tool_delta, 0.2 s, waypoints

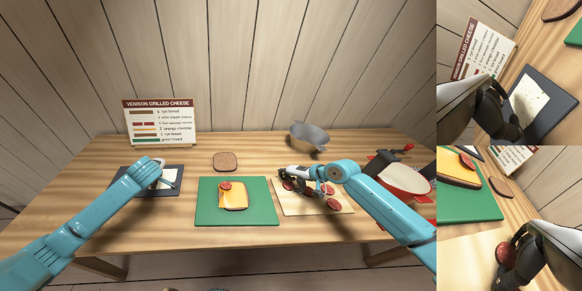R 301 538 361, -1 100 1, -53 -1 85, 35, tips 15 13 111, 15 81 111, 6 44 74. L -251 492 364, -33 94 5, 4 7 -100, 24, tips 16 -20 107, 16 -74 108, 6 -44 74. Base. Camera 553, 0 66 76, 100 0 0

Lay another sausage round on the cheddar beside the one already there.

R500500510500500500499t500500500i500500500m500500500 L500500500500500500501t500500500i500500500m500500500 B500500500
